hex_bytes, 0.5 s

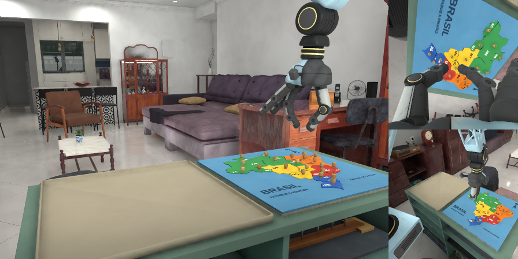R 312 146 862, -5 100 6, -66 -7 75, 21, tips 0 -23 176, 30 125 157, 0 21 178, -30 123 159. Base. Camera 326, 0 19 98, 100 1 0

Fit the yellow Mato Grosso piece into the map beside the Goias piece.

86175673B800800800DD2800800800800800800800800800800800800800800800
